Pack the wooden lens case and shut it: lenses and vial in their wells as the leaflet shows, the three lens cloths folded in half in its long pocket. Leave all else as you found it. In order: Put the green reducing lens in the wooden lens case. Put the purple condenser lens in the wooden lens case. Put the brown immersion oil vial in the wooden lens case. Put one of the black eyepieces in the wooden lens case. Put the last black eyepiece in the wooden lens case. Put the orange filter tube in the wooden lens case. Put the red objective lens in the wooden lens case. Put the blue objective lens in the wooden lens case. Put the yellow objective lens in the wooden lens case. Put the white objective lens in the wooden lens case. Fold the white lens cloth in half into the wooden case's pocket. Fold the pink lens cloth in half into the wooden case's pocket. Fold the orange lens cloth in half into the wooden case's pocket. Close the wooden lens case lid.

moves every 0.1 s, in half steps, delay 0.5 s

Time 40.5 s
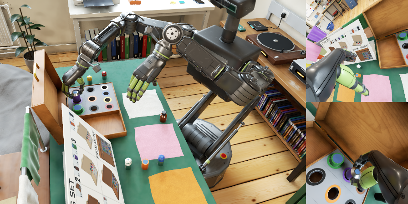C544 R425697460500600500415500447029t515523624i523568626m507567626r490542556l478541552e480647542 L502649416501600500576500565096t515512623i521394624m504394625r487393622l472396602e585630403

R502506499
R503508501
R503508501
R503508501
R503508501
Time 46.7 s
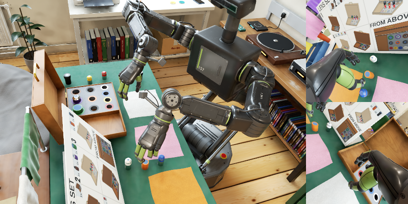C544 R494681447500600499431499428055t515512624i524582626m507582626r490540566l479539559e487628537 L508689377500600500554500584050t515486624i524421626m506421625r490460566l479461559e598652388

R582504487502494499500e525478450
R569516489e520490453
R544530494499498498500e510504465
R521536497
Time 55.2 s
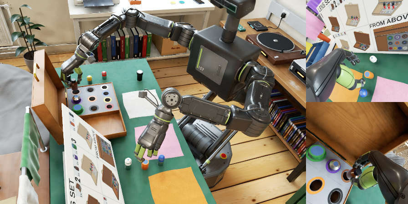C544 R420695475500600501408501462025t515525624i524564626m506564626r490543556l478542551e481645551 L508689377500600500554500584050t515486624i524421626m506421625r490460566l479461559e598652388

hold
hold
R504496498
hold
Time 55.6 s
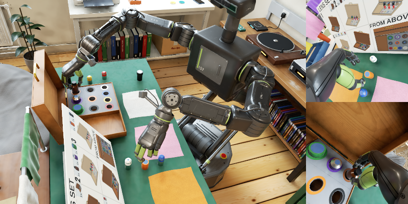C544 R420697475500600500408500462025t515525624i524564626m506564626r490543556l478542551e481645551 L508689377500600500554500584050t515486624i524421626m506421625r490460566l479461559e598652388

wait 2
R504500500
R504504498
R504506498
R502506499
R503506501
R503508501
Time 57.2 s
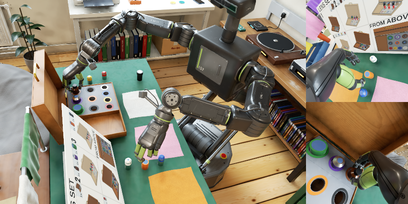C544 R420702474500600500408500462025t515525624i524564626m506564626r490543556l478542551e481647551 L508689377500600500554500584050t515486624i524421626m506421625r490460566l479461559e598652388

Rt501512497i499494498m500495498
Rt500504499i500498499m500498499
Rt500499500i500501500m500501500
Rt500497500i500503500m500503500
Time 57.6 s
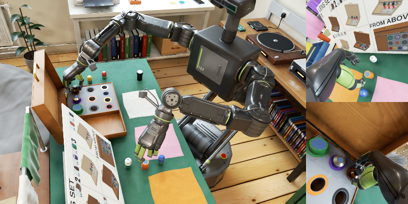C544 R420703475500600500408500462025t515524624i523564625m506564625r490543556l478542551e481647551 L508689377500600500554500584050t515486624i524421626m506421625r490460566l479461559e598652388

Rt500495500i500505500m500505500
Rt500490500i500513500m500514500r500498503l500498504
Rt500494500i500511500m500511500r500499503l500499503
Rt500498500i500506500r500498507l501498506
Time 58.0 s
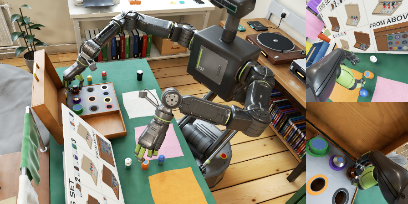C544 R420703475500600500408500462027t515523624i524565625m506565626r490543556l478542551e481647551 L508689377500600500554500584050t515486624i524421626m506421625r490460566l479461559e598652388

Ri500501500r500500504l501500503
Rr500500504l500500503
Rr500500502l500500502
Rr500500502
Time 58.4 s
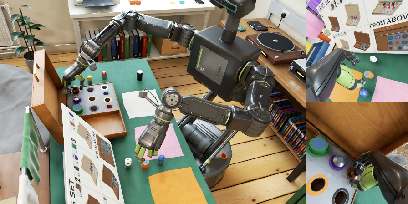C544 R420703475500600500408500462047t515515624i524576625m506576626r490542559l478540554e481647551 L508689377500600500554500584050t515486624i524421626m506421625r490460566l479461559e598652388

hold
Rm500499500r500499501l501500501
Rr500499501
R503496501t500497500i500503500m500503500
R504486500r500500501
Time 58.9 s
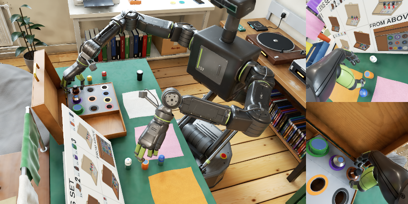C544 R420703474500600500408500462047t515516624i523577625m506578626r490541565l478540558e481647551 L508689377500600500554500584050t515486624i524421626m506421625r490460566l479461559e598652388

R505474502500502500500
R507456501
R508444502500504500500
R506440515500504500500
R501446527500504500500e507480517
R495462544500504500500e508484527
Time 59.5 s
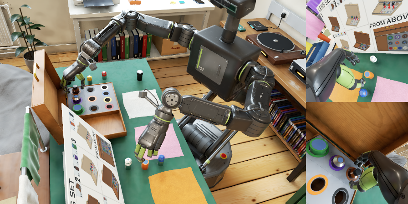C544 R421701475500600500407500462052t514513624i524580625m506580626r490540566l479540559e481647551 L508689377500600500554500584050t515486624i524421626m506421625r490460566l479461559e598652388

R488478557500504500500
R482488563500504500500
R479490562
R468498554501504502500
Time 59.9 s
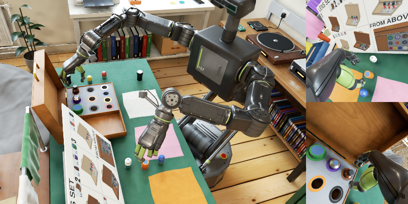C544 R421689478500600500406500465052t514513624i524580625m506581626r490540566l479540559e482643554 L508689377500600500554500584050t515486624i524421626m506421625r490460566l479461559e598652388

R460504543
R458508528500504500500
R460508515
R472506507
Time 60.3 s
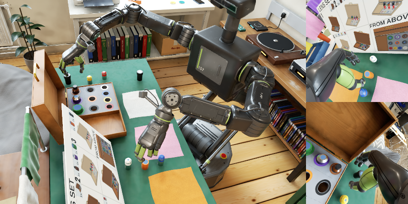C544 R417686490500600500406500467052t514513624i524580625m506581626r490540566l479540559e484643562 L508688377500600500554500584050t515486624i524421626m506421625r490460566l479461559e598652389

R484502504501502502500
R493498504
hold
hold
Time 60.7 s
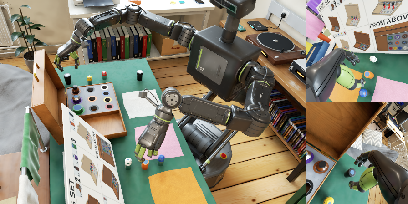C544 R408688497501600500405500470052t514513624i524580625m506581626r490540566l479540559e483645561 L508689377500600500554500584050t515486624i524421626m506421625r490460566l479461559e598652388

hold
R504506498
R504514498
R503526501e500502500
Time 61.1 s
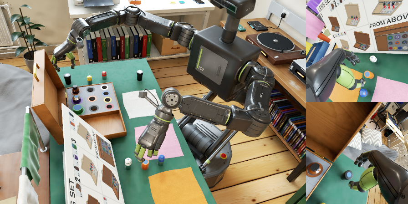C544 R405689498500600500404500470052t514513624i524580625m506581626r490540566l479540559e482646560 L508689377500600500554500584050t515486624i524421626m506421625r490460566l479461559e598652388

R503534501
R503534501
R503530501
R503520501
R504512500
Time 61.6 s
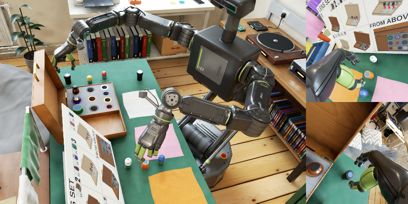C544 R406693497500600500404500470052t514513624i524580625m506581626r490540566l479540559e482646560 L508689377500600500554500584050t515486624i524421626m506421625r490460566l479461559e598652388

hold
hold
hold
Rt501506500i500495500m500494500
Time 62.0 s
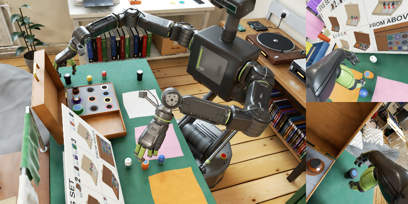C544 R405699497500600500404500470052t514513624i524580625m506581626r490540566l479540559e482648560 L508689377500600500554500584050t515486624i524421626m506421625r490460566l479461559e598652388

hold
Ri500495500m500494500
Rt500504500i500495500m500494500
Rt500504500i500495500m500494500
Ri500495500m500494500
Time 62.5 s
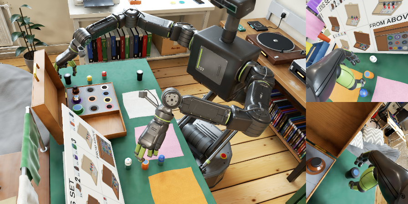C544 R406700497500600500404500470050t515514624i524579625m506579626r490540566l479540559e482649560 L508689377500600500554500584050t515486624i524421626m506421625r490460566l479461559e598652388

Rt500504500i500495500m500494500
Rt500504500i500495500m500494500
Rt500504500i500495500m500494500
Rt500499500i500495500m500500499
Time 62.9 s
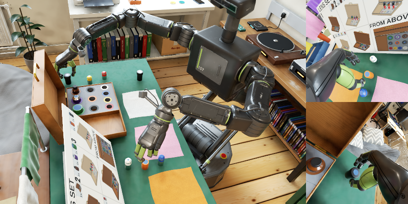C544 R406700497500600500404500471036t515520624i523572625m506571626r490540566l479540559e482649560 L508689377500600500554500584050t515486624i524421626m506421625r490460566l479461559e598652388

Rt500505499i500499499m500497498
Rt500511498i499497499m500495498r500500498l500500498
Rt501513498r500500497
Rt501511498l501500497
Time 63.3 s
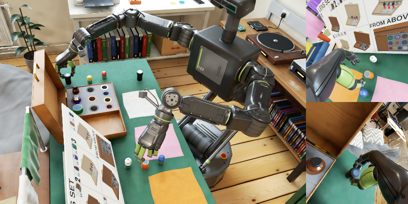C544 R406700497500600500404500470028t515523625i524567626m506566626r490540566l479540559e482649560 L508689377500600500554500584050t515486624i524421626m506421625r490460566l479461559e598652388

Ri500495499m500493498r500500497
Rr500500497l501500498
Rl500500498
Rr500500497l500500498
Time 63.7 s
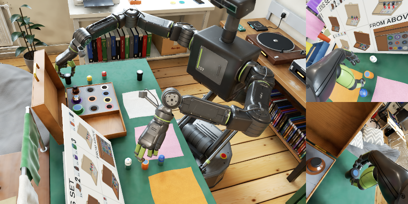C544 R406700497500600500404500470027t515524624i523566625m506566626r490540564l479540558e482649560 L508689377500600500554500584050t515486624i524421626m506421625r490460566l479461559e598652388

hold
R502490499r500501497l500501498
R502478499
R502456499
R503436501r500501498l500501498
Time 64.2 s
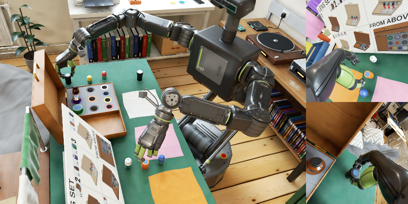C544 R406700498500600500404500470027t516524625i524566626m506565626r490540560l479540554e482649560 L508689377500600500554500584050t515486624i524421626m506421625r490460566l479461559e598652388

R507422496500496500500
R518420490500492500500
R535434481500486500500t500513497i499494498r499501499e506474503
R556460469500478500500t501514496i499493498m500492497e506480511
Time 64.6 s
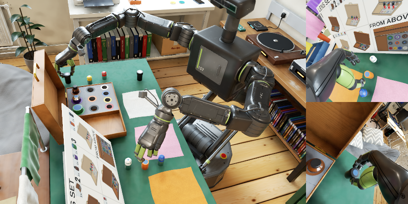C544 R405696497500600500404500471027t516524625i524566626m506565626r490541558l479541553e482648560 L508689377500600500554500584050t515486624i524421626m506421625r490460566l479461559e598652388

R568480462501474497500t501515496
R572494460501472497500r500501500
R574496459501472497500m499492497
R575498458501474497500
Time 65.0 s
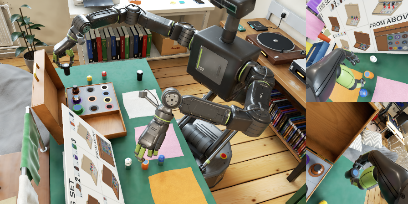C544 R409681495500600500406500465027t516524625i524566625m506565626r490542556l478542551e483642560 L508689377500600500554500584050t515486624i524421626m506421625r490460566l479461559e598652388

R570506461499474498500
R563526465499476498500e500504504
R546540475499482498500
R525546486
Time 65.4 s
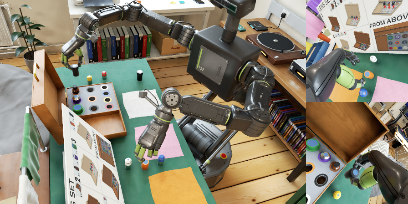C544 R424679487501600501415501447026t516525624i524566625m507565626r490543556l478542551e484642564 L508689377500600500554500584050t515486624i524421626m506421625r490460566l479461559e598652388

R510544497t501512497i499494498m500493497
R503532501499500498500t500510498i499495499m500494498
R501518502
Rm500495498
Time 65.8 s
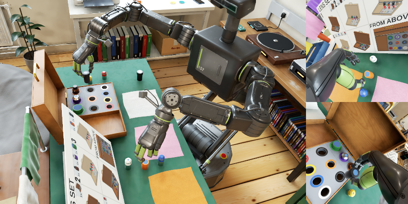C544 R436684480502600501425502433026t516525624i524566625m506565626r490543556l478542551e484643565 L508689377500600500554500584050t515486624i524421626m506421625r490460566l479461559e598652389

hold
hold
R503502501
R503506501
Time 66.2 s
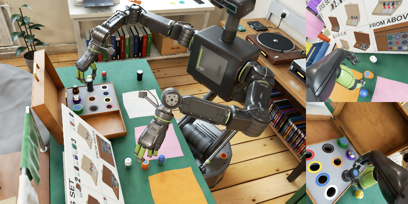C544 R437692480502600501426502433026t516524624i524566625m506565626r490543556l478542551e484646566 L508689377500600500554500584050t515486624i524421626m506421625r490460566l479461559e598652389

R503508501
R503506501
R503508501
R503508501
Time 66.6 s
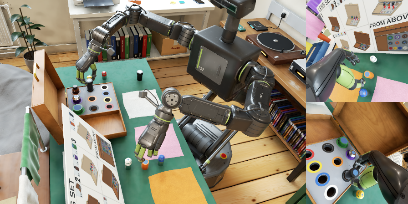C544 R437693480502600501426502433027t515524624i524566625m506565626r490543556l478542551e484646566 L508689377500600500554500584050t515486624i524421626m506421625r490460566l479461559e598652388

R502510499
R502510499
R503510501
R503508501
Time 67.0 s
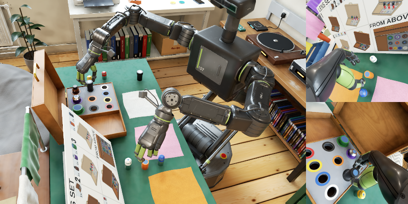C544 R437695480502600501426502433027t515524624i524566625m506565626r490543556l478542551e484647566 L508689377500600500554500584050t515486624i524421626m506421625r490460566l479461559e598652388

R503504501
hold
hold
R504498498t501508499i499496499m500496499
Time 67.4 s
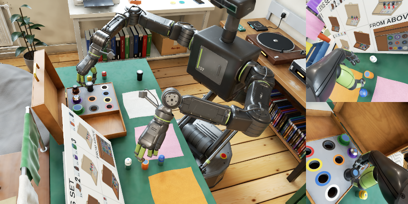C544 R437698480503600501426503433027t515524624i524566625m506565626r490543556l478542551e484648566 L508689377500600500554500584050t515486624i524421626m506421625r490460566l479461559e598652388

Rt500503500i500499500m500499500
Rt500499500i500501500m500501500
R503496501t500497500i500503500m500503500
Rt500495500i500505500m500505500
